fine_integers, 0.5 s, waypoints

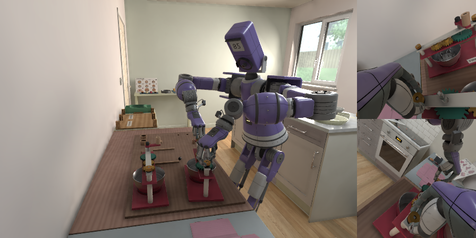R 447 88 181, 0 -1 -100, 13 99 -1, 19, tips 14 28 124, 24 62 126, 7 63 125, -10 40 61. L 532 300 180, -1 0 -100, -100 -9 1, 18, tips 16 -30 124, 24 -62 126, 6 -64 125, -10 -40 59. Base. Camera 913 870 542, -40 -88 -28, -91 41 0
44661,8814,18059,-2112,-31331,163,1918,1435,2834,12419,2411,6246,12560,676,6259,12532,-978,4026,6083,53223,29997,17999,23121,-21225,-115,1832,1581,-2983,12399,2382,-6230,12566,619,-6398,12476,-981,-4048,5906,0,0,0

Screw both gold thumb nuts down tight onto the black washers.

44444,8903,18033,-13737,-28159,-27,449,1673,4343,12009,2215,5362,12263,620,5505,12226,-977,4126,5695,53167,30194,17974,13362,-28386,-59,338,1641,-4436,11964,2227,-5353,12305,601,-5760,12238,-982,-4146,5703,-11,-6,-1
